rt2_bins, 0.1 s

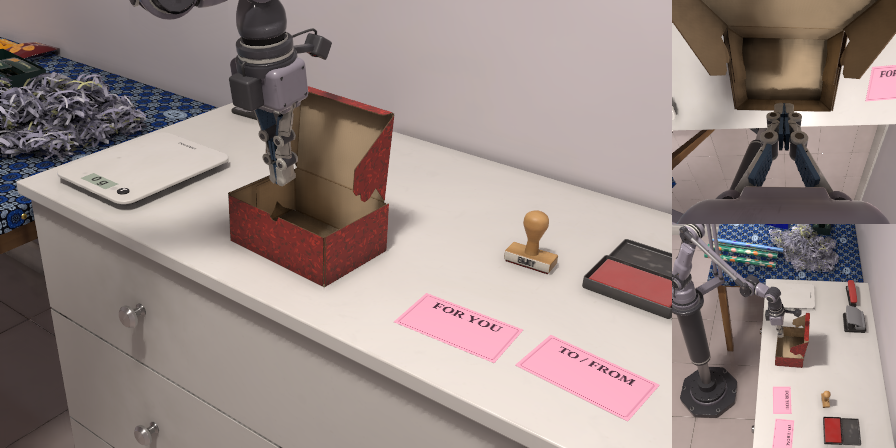R 460 181 127, 11 10 -99, 67 -74 0, 0. Camera 414 -729 542, 11 87 -47, 99 -12 2

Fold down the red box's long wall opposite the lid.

0 129 128 113 128 128 128 255
